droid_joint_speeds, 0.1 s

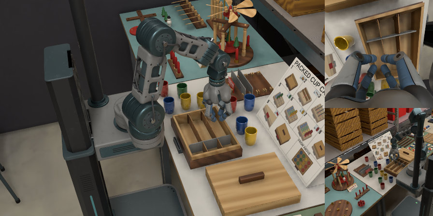R joints 82 -100 8 125 0 46 -106, 380 -67 125, 2 1 -100, -56 83 0, 23, tips 0 -21 157, 21 0 157, 0 21 157, -21 0 157. Torso joints 590. Base. Camera -40 -1197 1142, 14 77 -63, 97 -24 -7

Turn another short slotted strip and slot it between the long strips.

[-0.38, 0.02, 0.25, -0.33, 0.11, 0.07, 0.97, 0.86, 0.000, 0.000, 0.000, 0.000, 0.000, 0.000, 0.000, 0.000, 0.000, 0.000, 0.000, 0.000, 0.000, 0.000, 0.000, 0.00]
